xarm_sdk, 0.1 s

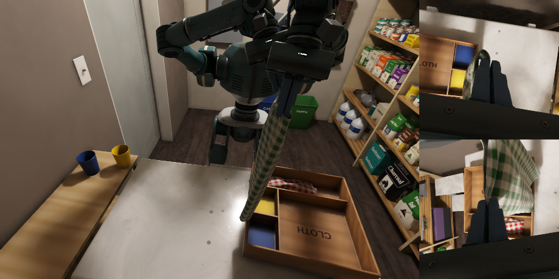R 501 38 1324, 51 34 -79, 14 -94 -32, 2. L 634 33 1326, 44 -14 -89, -11 -99 10, 2. Base. Camera 1021 -63 1535, -79 -10 -61, -15 99 2
right.set_servo_cartesian([501.0, 37.5, 1324.2, -157.9, -32.0, -3.7])
right.set_gripper_position(19)
left.set_servo_cartesian([633.7, 32.6, 1326.1, 173.6, -26.6, -3.8])
left.set_gripper_position(15)
base.move(0.0, 0.0, 0.0)

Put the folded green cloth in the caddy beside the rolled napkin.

right.set_servo_cartesian([500.2, 38.7, 1323.3, -157.9, -31.8, -3.6])
right.set_gripper_position(6)
left.set_servo_cartesian([635.4, 33.0, 1325.4, 173.7, -26.8, -3.8])
left.set_gripper_position(2)
base.move(0.0, 31.1, 0.0)
